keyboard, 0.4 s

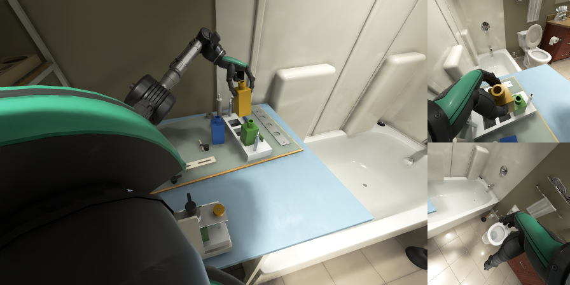R 584 46 -138, 0 100 0, 76 0 65, 96, tips 15 -12 123, 21 106 124, 4 106 125, -13 107 122, -28 104 102. L 100 307 607, 21 87 -45, -95 7 -29, 46, tips 15 -15 124, 23 -77 125, 7 -76 125, -10 -42 56, -22 -42 51. Base. Head 50 42. Camera 558, -2 69 73, 100 2 0

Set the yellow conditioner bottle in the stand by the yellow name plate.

L> d3 f75 w9 k1 q1 l2 x14
